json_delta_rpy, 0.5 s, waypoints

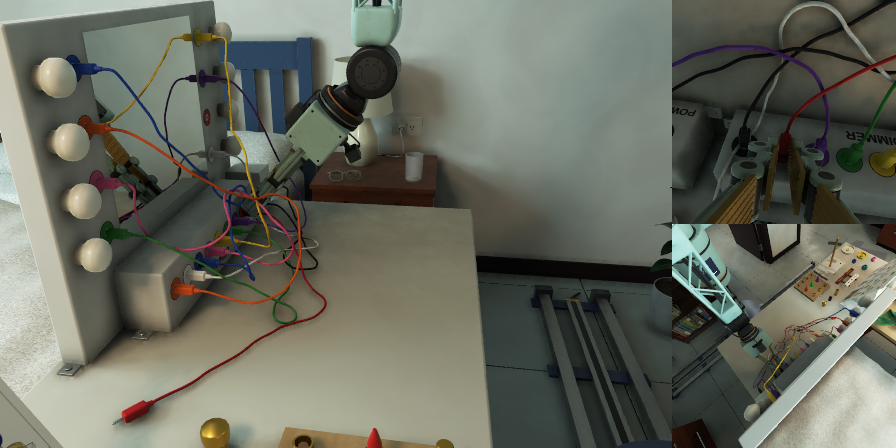R 918 -86 85, 67 -2 -74, 2 100 -1, 12. Camera 585 869 479, 17 -90 -41, -98 -17 -2

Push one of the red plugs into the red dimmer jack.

{"arm": {"position": {"x": 4.2, "y": 0.1, "z": -0.3}, "rotation": {"roll": 0.1, "pitch": -1.1, "yaw": 0.3}, "grip": 0.00}}
